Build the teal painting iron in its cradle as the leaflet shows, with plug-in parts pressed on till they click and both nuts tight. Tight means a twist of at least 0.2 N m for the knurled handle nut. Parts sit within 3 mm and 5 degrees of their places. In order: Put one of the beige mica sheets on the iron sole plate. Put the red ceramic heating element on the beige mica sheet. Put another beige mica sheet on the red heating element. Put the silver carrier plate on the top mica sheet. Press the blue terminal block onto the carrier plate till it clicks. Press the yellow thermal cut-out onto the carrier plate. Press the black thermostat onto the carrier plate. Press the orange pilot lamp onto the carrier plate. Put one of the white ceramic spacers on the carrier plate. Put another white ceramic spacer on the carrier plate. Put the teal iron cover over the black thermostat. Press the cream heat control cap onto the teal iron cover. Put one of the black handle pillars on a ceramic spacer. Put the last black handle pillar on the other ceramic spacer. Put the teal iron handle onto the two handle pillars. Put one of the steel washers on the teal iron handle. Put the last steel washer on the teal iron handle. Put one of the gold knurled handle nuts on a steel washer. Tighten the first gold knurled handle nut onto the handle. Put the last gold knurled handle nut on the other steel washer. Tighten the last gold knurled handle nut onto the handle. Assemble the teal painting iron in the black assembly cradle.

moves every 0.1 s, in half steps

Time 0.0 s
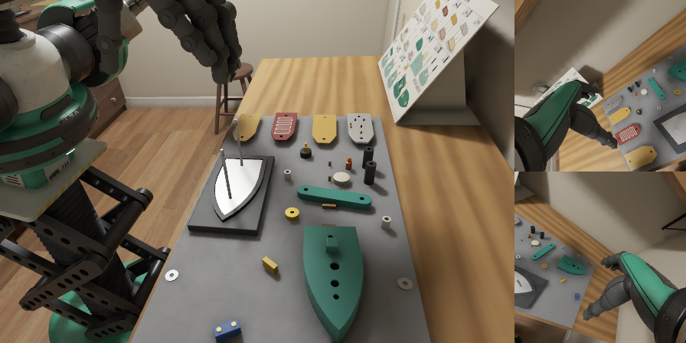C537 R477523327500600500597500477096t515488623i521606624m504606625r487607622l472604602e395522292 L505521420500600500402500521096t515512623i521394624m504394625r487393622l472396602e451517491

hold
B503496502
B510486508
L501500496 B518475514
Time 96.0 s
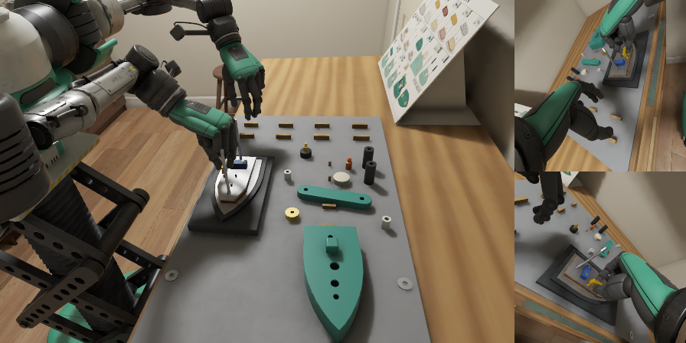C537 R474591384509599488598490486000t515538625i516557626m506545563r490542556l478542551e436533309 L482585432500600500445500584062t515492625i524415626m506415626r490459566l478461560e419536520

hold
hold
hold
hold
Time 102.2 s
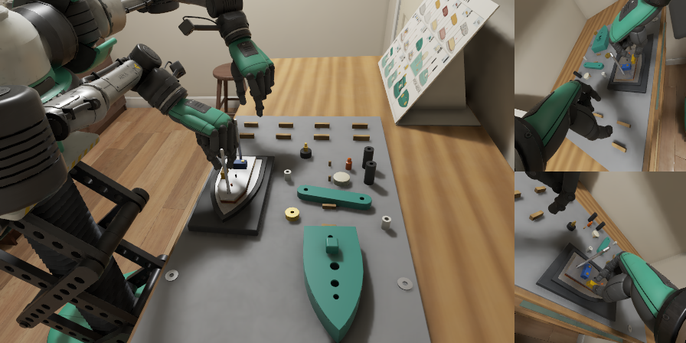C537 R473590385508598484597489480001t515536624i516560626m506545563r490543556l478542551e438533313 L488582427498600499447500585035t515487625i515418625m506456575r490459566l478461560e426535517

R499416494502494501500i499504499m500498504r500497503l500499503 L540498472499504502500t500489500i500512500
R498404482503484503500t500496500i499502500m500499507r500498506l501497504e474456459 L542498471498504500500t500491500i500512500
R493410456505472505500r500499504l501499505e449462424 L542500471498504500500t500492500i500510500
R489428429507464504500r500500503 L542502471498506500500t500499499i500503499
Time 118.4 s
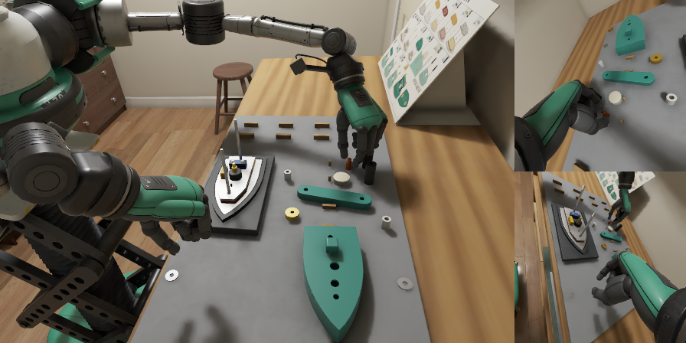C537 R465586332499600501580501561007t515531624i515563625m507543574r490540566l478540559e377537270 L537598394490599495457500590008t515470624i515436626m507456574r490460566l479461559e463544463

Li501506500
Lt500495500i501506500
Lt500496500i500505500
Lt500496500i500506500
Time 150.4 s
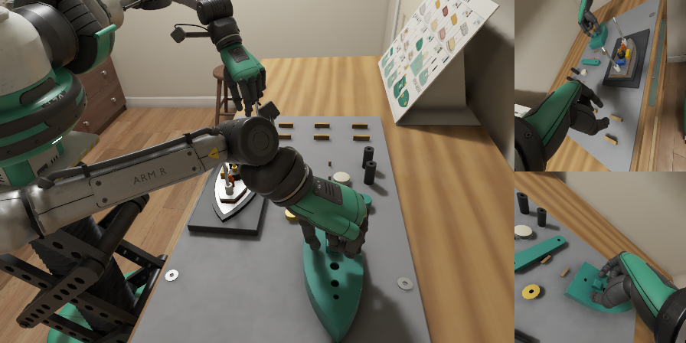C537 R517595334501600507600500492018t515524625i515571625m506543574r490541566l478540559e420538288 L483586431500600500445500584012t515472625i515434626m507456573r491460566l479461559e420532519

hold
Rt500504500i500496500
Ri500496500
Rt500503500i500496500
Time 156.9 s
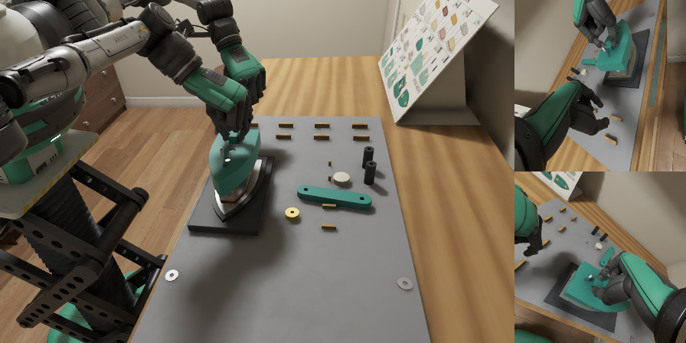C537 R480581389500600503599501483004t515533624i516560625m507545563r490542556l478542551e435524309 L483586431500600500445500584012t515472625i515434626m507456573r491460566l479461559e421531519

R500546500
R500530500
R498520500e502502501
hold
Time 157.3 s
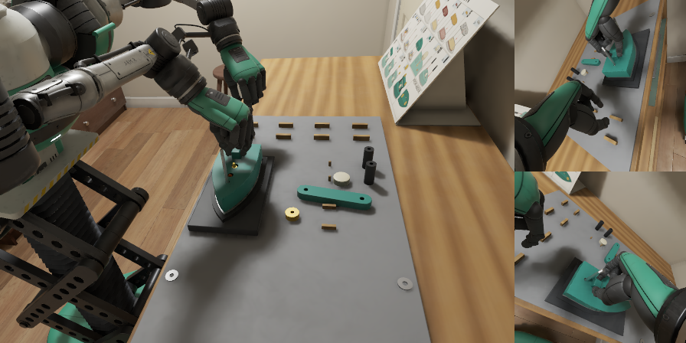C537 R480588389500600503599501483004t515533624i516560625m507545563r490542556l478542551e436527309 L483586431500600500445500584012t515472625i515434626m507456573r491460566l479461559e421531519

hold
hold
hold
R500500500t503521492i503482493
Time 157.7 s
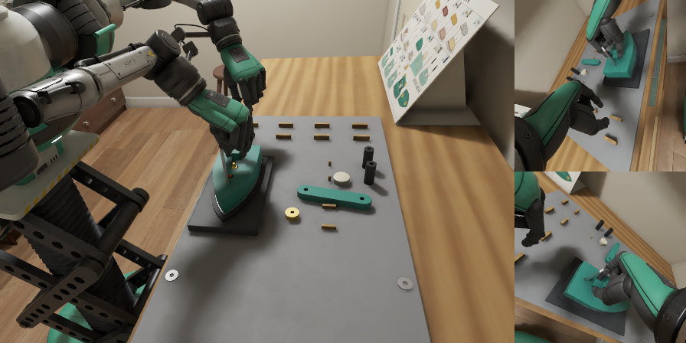C537 R480589389500600503599501483004t515533624i516560625m507545563r490542556l478542551e436527309 L483586431500600500445500584012t515472625i515434626m507456573r491460566l479461559e421532519

Rt501507498i501494498
Rt500499500i500501500
Ri500501500
Rt500498500i500501500
Rt500498500i500502500
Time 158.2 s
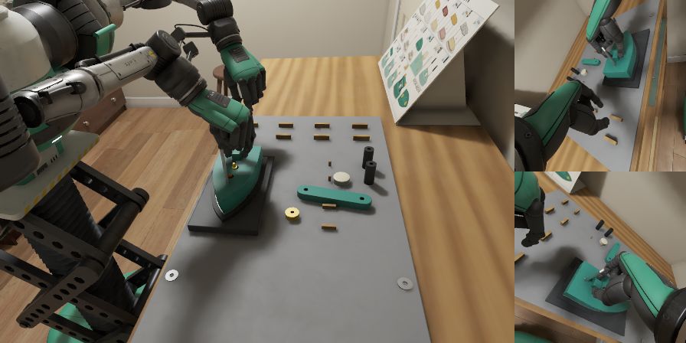C537 R480589389500600503599501483008t515531624i515562625m507545563r490542556l478542551e436527309 L483586431500600500445500584012t515472625i515434626m507456573r491460566l479461559e421532519

Rt500494500i500505500m500500502r500499501l500499501
Rt500489500i499512500r500497503
Rt500488500i499512500m500499507r500498506l501498505
Ri500509500m500500506l501499504
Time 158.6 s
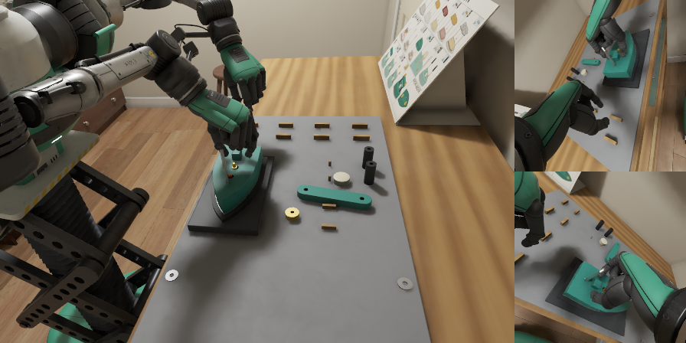C537 R480589389500600503599501483022t515521624i515573625m507544565r490540559l478540552e436527309 L483586431500600500445500584012t515472625i515434626m507456573r491460566l479461559e421532519

Rm500500506l501498504
Rm500500505r500500502l501499503
Rm500499504r500500502
Rr500500502
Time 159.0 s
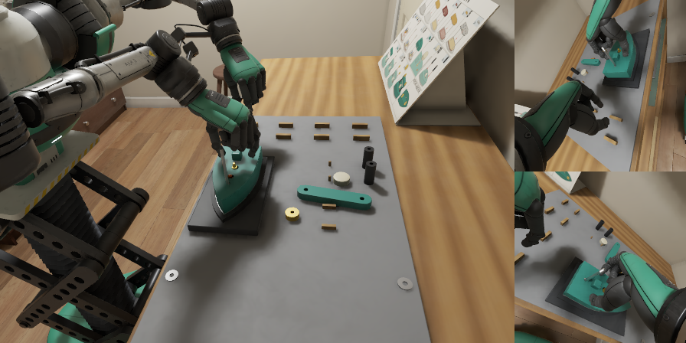C537 R480589389500600503599501483028t515517624i515576625m507544573r490540563l479539557e436527309 L483586431500600500445500584012t515472625i515434626m507456573r491460566l479461559e421532519

R500496500r500500502l500500502
R502484500500496500500r500500502
R510470500498490500500r500500502
R530470497496480501500
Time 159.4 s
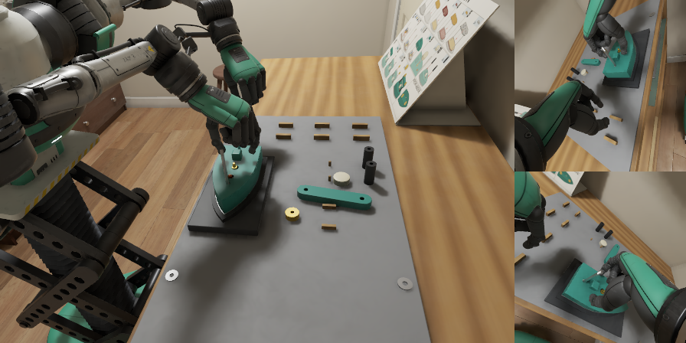C537 R481586389500600502599501486028t515517624i515576625m507543574r490540566l479538559e435526309 L483586431500600500445500584012t515472625i515434626m507456573r491460566l479461559e421532519

R550480494494472499500
R562492493492466500500
R566500494492462500500e500500500
R566504494493462498500
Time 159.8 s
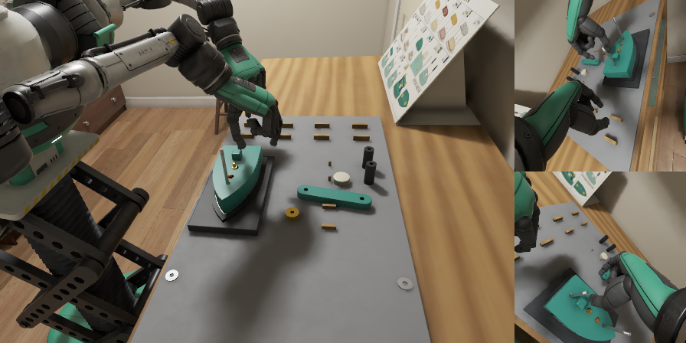C537 R493583388499600497600501509028t515517624i515576625m507543574r490540566l479538559e435525308 L483586431500600500445500584012t515472625i515434626m507456573r491460566l479461559e421532519

R566506494493464496500
R565508495493464498500
R565510495493462498500
R565512495493462496500
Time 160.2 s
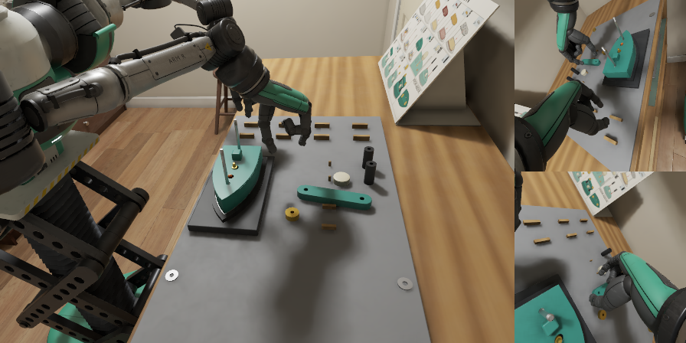C537 R507585387502600491594501535028t515517624i515576625m507543574r490540566l479538559e436528310 L483586431500600500445500584012t515472625i515434626m507456573r491460566l479461559e421532519

R564516493494464493500e510514516
R565518495494464493500
R562520493495462495500
R559522496495462495500
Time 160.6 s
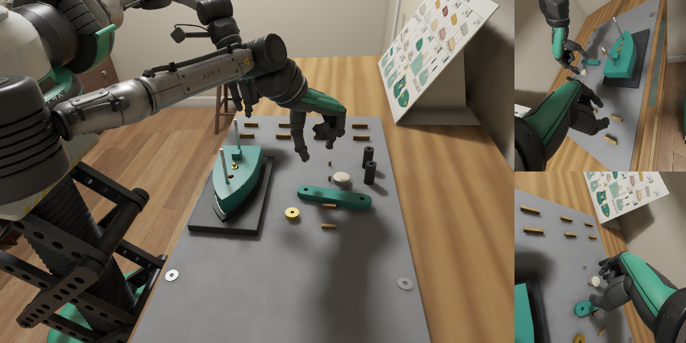C537 R520589385508599488581501559028t515517624i515576625m507543574r490540566l479538559e439532315 L483586431500600500445500584012t515472625i515434626m507456573r491460566l479461559e421532519

R556524495494466493500
R544528495496470493500
R530530497499476494500
R516528498499484496500
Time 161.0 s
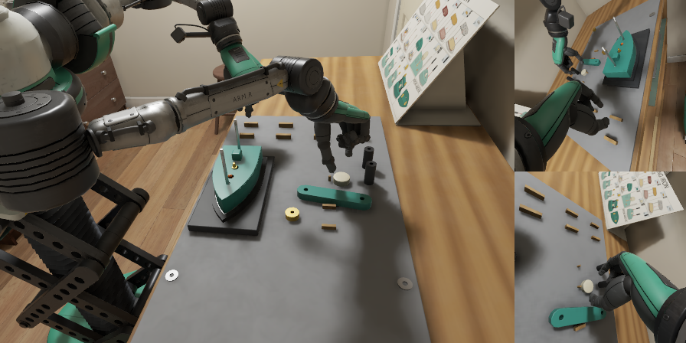C537 R530595384515598487566500575028t515517624i515576625m507543574r490540566l479538559e441539321 L483586431500600500445500584012t515472625i515434626m507456573r491460566l479461559e421532519

R506522499
R502512500500498498500
hold
hold
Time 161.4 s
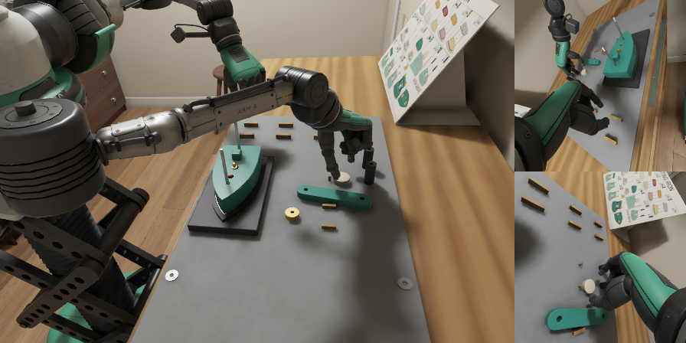C537 R531598384516598487564500577028t515517624i515576625m507543574r490540566l479538559e442541322 L483586431500600500445500584012t515472625i515434626m507456573r491460566l479461559e421532519

hold
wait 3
R496508499
R493516498
R495520497
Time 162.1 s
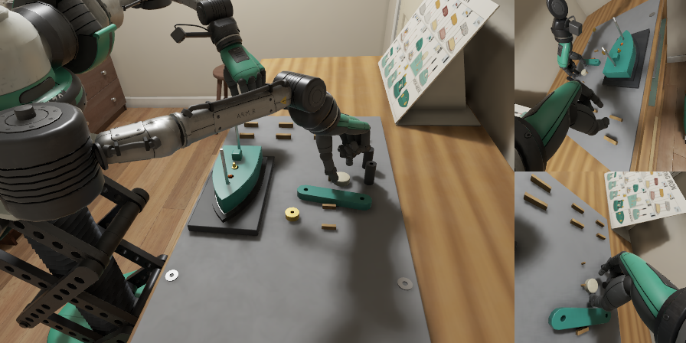C537 R530600384516598487564500577028t515517624i515576625m507543574r490540566l479538559e441542321 L483586431500600500445500584012t515472625i515434626m507456573r491460566l479461559e421532519

R498518499
R498516499
R498512500e500498500
R500508500
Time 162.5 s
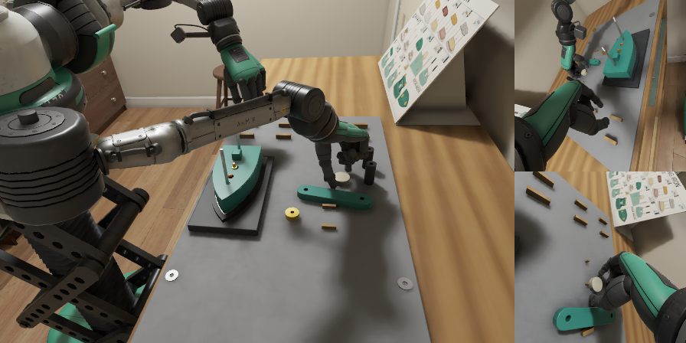C537 R530603383516598487564500577028t515517624i515576625m507543574r490540566l479538559e441543321 L483586431500600500445500584012t515472625i515434626m507456573r491460566l479461559e421532519

hold
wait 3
Rt501503500i500498500
Rt501505500i500496500
Ri500496500
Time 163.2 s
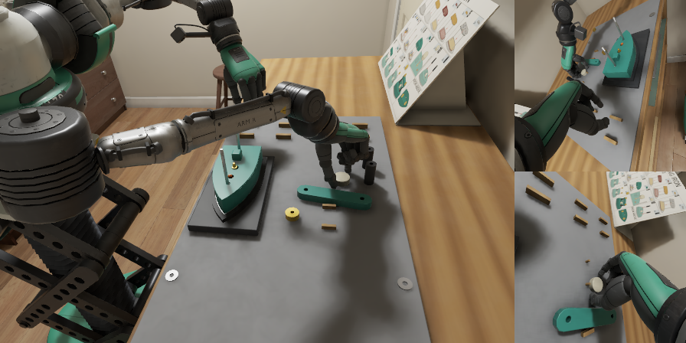C537 R530603384516598487564500577024t515520624i515574625m507543574r490540566l479538559e441543321 L483586431500600500445500584012t515472625i515434626m507456573r491460566l479461559e421532519

Rt500504500i500496500
Rt500504500i500496500
Ri500496500
Rt500503500i500496500
Rt500504500i500496500
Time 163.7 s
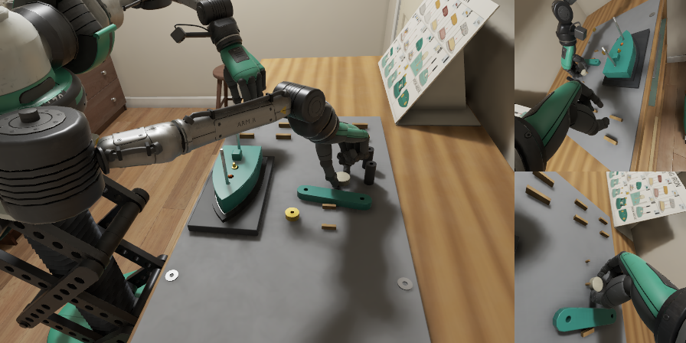C537 R530603384516598487564500577017t515524624i515569625m507543574r490540566l479538559e441543321 L483586431500600500445500584012t515472625i515434626m507456573r491460566l479461559e421532519

Ri500501500
Ri500497499
Rt500506498i501492498m500500498r500500497l500501498
Rt500508498i501489498m500500497l501500497
R500496500m500500497r500500497l501501497
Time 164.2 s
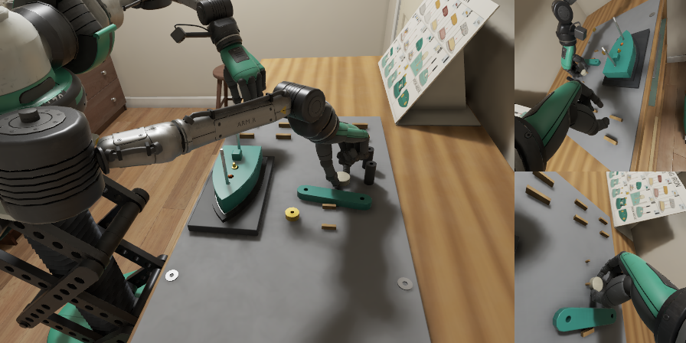C537 R530603383516598487564500577015t515525624i515568625m507544572r490540564l479539557e441543321 L483586431500600500445500584012t515472625i515434626m507456573r491460566l479461559e421532519

R500480500t501510498m500500497r500500497l501501497
R496462499500502500500m500500497r500500497
R481450498500514500500m500500497r500500497l500500498
R463448499500526500500m500500497r500500497l500500498
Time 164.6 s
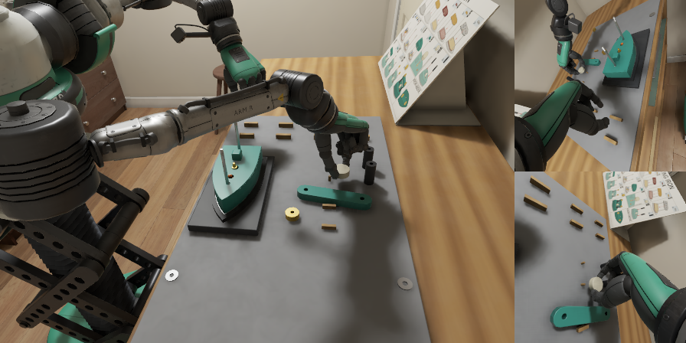C537 R529597383516598486567500574015t515525624i515567625m507544568r490540561l479540554e441539319 L483586431500600500445500584012t515472625i515434626m507456573r491460566l479461559e421532519

R444452499500534502500
R432460498500538502500m500500497r500501497l500501498
R426466500500540502500e482454469
R426470500500540502500
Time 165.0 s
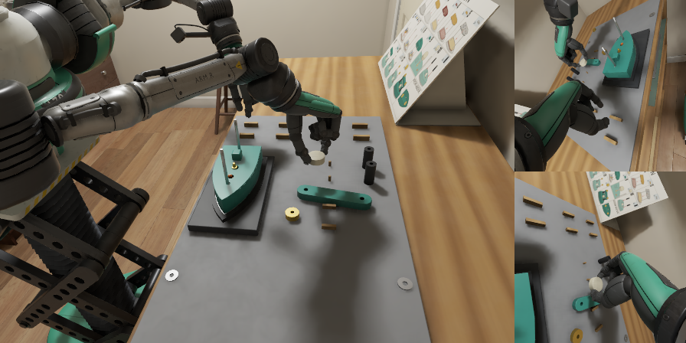C537 R516588383512598484584499555015t515525624i515567625m507544565r490541557l479541552e437530311 L483586431500600500445500584012t515472625i515434626m507456573r491460566l479461559e421532519

R423474498499540502500m500501498r499501499l500501499
R423476498499542502500
R422478500500542502500
R422482500500540502500r500501499e494472499
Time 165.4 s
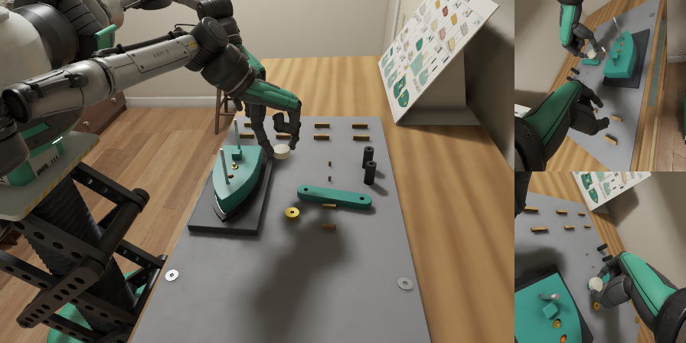C537 R500583383506598482596499528015t515525624i515567625m507545563r490542557l478542551e435524308 L483586431500600500445500584012t515472625i515434626m507456573r491460566l479461559e421532519

R419486499499540502500
R421490499499538502500
R432500500499534502500
R447510501499528502500
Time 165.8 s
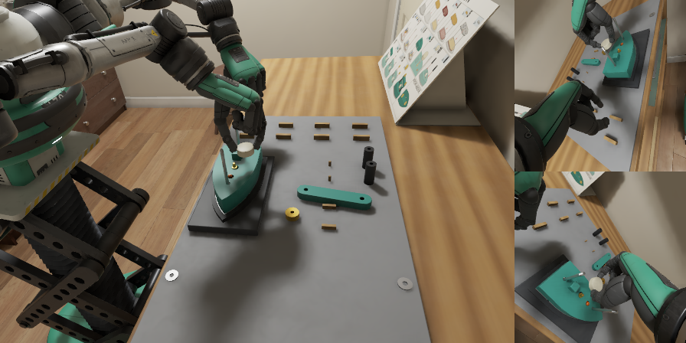C537 R484581382502598482600499502015t515525624i515567625m507545563r490542556l478542551e434520309 L483586431500600500445500584012t515472625i515434626m507456573r491460566l479461559e421532519

R467520502499518502500
R486524501499510502500
hold
R500504500
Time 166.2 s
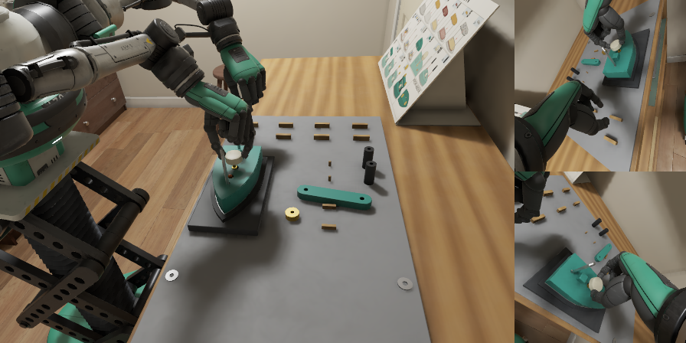C537 R480585383499598481600500492015t515525624i515567625m507545563r490542556l478542551e436522311 L483586431500600500445500584012t515472625i515434626m507456573r491460566l479461559e421532519

R498500500
hold
hold
R500500500
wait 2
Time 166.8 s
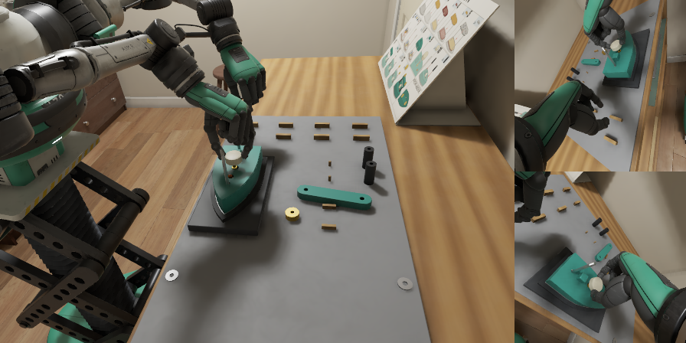C537 R480585383499598481600500493015t515525624i515567625m507545563r490542556l478542551e436522311 L483586431500600500445500584012t515472625i515434626m507456573r491460566l479461559e421532519

R498504500
R498510500498500500500
R499512502
R500510502
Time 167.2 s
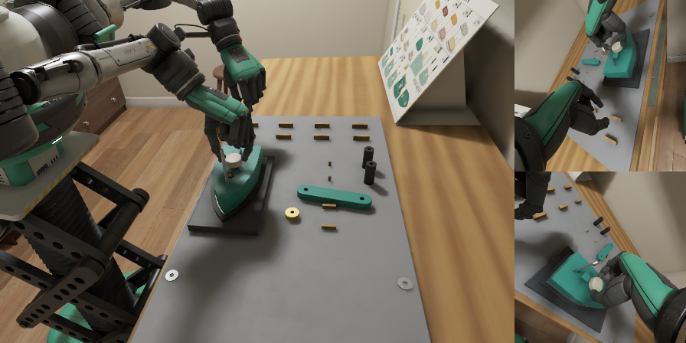C537 R479587383498598480600500493015t515525624i515567625m507545563r490542556l478542551e436522312 L483586431500600500445500584012t515472625i515434626m507456573r491460566l479461559e421532519

R500510500
R500508498
R500504500
hold
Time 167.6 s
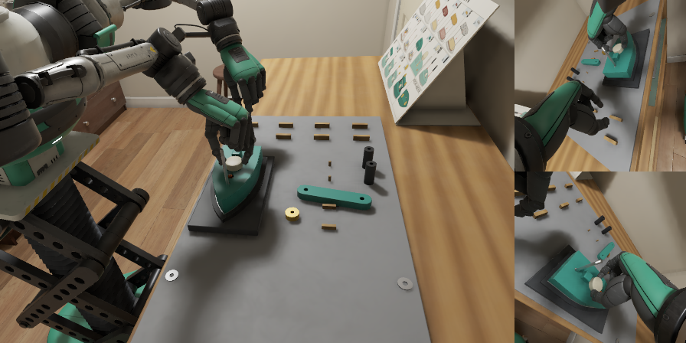C537 R479588383498598480600500493015t515525624i515567625m507545563r490542556l478542551e436523312 L483586431500600500445500584012t515472625i515434626m507456573r491460566l479461559e421532519

R500500500
hold
hold
Rt500505499i500495499
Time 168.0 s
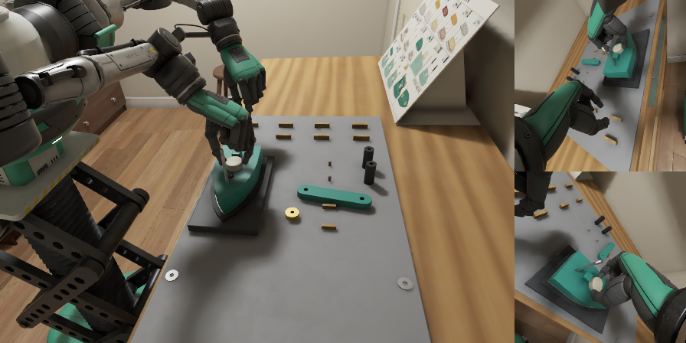C537 R479588383498598480600500493015t515525624i515567625m507545563r490542556l478542551e436523312 L483586431500600500445500584012t515472625i515434626m507456573r491460566l479461559e421532519

Rt500499500i500499500
Ri500501500
Rt500499500i500502500
Rt500498500i500503500
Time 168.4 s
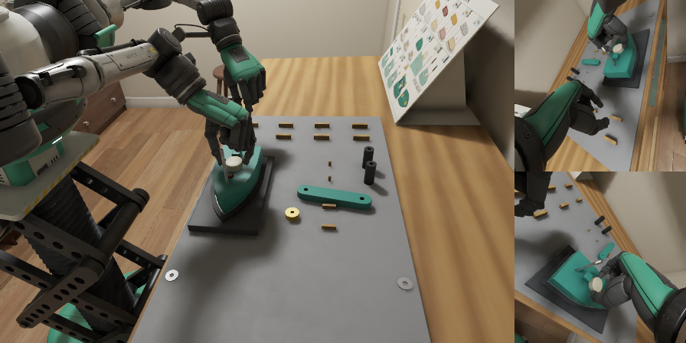C537 R479588383498598480600500493018t515523624i515569625m507545563r490542556l478542551e436523312 L483586431500600500445500584012t515472625i515434626m507456573r491460566l479461559e421532519

Rt500497500i500503500
Rt500495500i500505500m500499504r500500503l500500502
Rt500497500m500500506r500499504l500499503
Rt500498500m500500506r500497504l501497504
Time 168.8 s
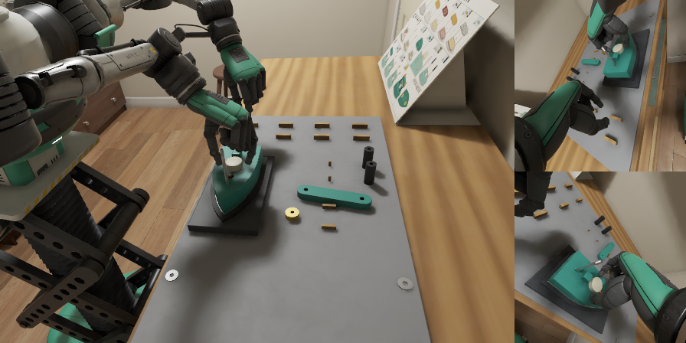C537 R479588383498598480600500493024t515519624i515574625m507544568r490541559l478541553e436523312 L483586431500600500445500584012t515472625i515434626m507456573r491460566l479461559e421532519

Rm499500506r500499505l501498505
Rm499499505l500500503
Rr500500504l500500503
R498490500m500500502r500500502
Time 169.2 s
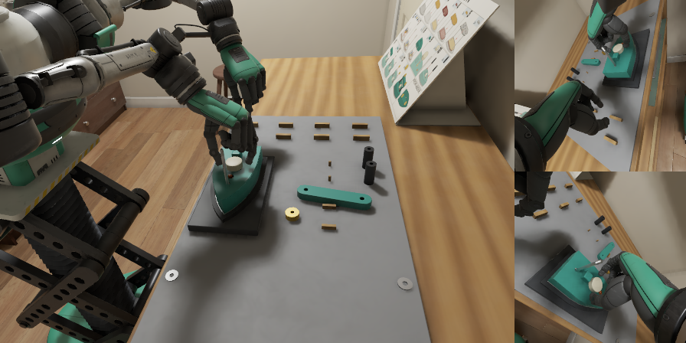C537 R479588383498598480600500493025t515519624i515575625m506543573r490540564l478539558e436523312 L483586431500600500445500584012t515472625i515434626m507456573r491460566l479461559e421532519

R498478500r500500502l500500502e496482499
R490476500r500500502l500500502
R475484500m500500501
R467494502
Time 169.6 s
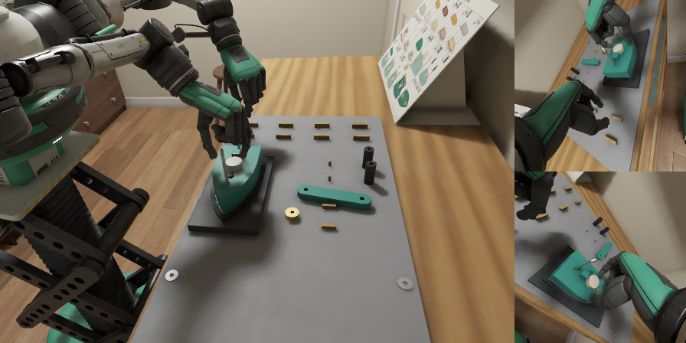C537 R477584383499598480600500493025t515519624i515575625m506543574r490540566l478539560e436521311 L483586431500600500445500584012t515472625i515434626m507456573r491460566l479461559e421532519

R469502501
R480506501
R492508500
R498510500
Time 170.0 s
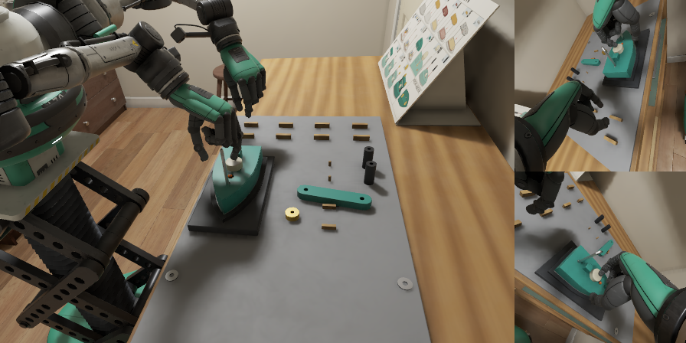C537 R473585383499598480600500493025t515519624i515575625m506543574r490540566l478539560e435521311 L483586431500600500445500584012t515472625i515434626m507456573r491460566l479461559e421532519

R500510500
R498510500
R498512499
R498514499
